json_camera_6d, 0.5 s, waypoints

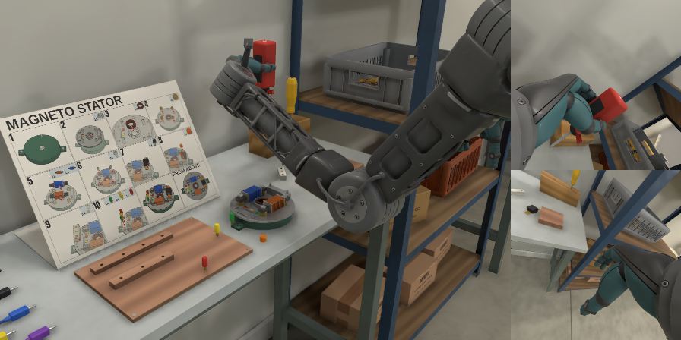R 503 -37 1113, -1 91 41, -27 -39 88, 86, tips 15 -4 125, 24 97 125, 6 98 125, -10 40 66. L 17 -249 1174, 69 -18 70, 72 30 -63, 36, tips 15 -21 124, 21 -71 125, 4 -72 125, -13 -72 122. Base. Camera 529, 1 -91 -41
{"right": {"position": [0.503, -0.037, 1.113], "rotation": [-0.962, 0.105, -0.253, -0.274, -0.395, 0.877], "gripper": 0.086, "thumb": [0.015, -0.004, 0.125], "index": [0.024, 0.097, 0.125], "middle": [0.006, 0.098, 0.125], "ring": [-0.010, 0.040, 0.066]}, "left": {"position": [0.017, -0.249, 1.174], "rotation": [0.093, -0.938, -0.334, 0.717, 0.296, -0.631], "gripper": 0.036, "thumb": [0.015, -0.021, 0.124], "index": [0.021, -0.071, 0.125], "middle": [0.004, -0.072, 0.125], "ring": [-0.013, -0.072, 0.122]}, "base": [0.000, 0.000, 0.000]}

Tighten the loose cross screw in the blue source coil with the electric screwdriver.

{"right": {"position": [0.502, -0.037, 1.114], "rotation": [-0.962, 0.105, -0.253, -0.274, -0.396, 0.877], "gripper": 0.086, "thumb": [0.015, -0.004, 0.124], "index": [0.024, 0.097, 0.125], "middle": [0.006, 0.098, 0.125], "ring": [-0.010, 0.040, 0.066]}, "left": {"position": [-0.023, -0.172, 1.005], "rotation": [0.092, -0.937, -0.338, 0.713, 0.299, -0.634], "gripper": 0.021, "thumb": [0.017, -0.057, 0.111], "index": [0.020, -0.050, 0.119], "middle": [0.004, -0.060, 0.121], "ring": [-0.012, -0.065, 0.120]}, "base": [0.000, 0.000, 0.000]}
